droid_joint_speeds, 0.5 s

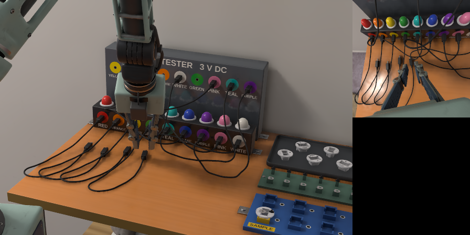R joints 40 44 22 109 -25 7 -5, 582 -167 60, 43 2 -90, 4 -100 -1, 22. Torso joints 377. Camera -472 -319 610, 90 7 -42, 9 -100 2

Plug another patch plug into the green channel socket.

[-0.18, 0.21, -0.16, -0.17, -0.01, -0.07, 0.04, 0.84, 0.000]
